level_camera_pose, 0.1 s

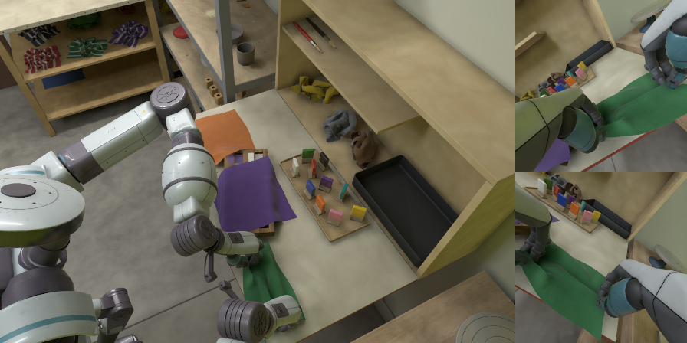R 42 1065 311, -9 100 -4, 90 9 42, 0, tips 24 66 150, 29 84 153, 6 72 154. L -45 1067 482, -2 100 0, -90 -1 -44, 0, tips 24 -60 148, 29 -79 154, 6 -82 152. Base. Camera 1088, 0 80 61, 100 0 0
R511766328491600496590509542000t500500500i500500500m500500500 L489767371498600500410499456000t500500500i500500500m500500500 B500500500

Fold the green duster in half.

R510768328489599495590512542000t501516491i500489498m501493497 L489767370498600500410498456000t501487494i500517495
